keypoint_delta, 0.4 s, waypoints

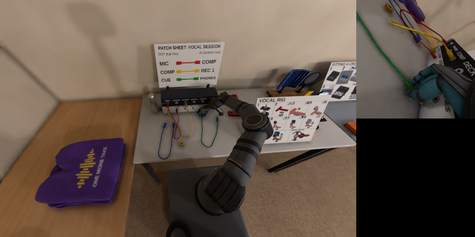R 180 687 567, 0 99 14, -100 -1 6, 10, tips 13 28 104, 18 51 106, 3 50 105. Base. Head -5 52. Camera 700, 0 79 61, 100 0 0

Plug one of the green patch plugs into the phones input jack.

R501488493492499501512500500t500513496i499491497m500494497
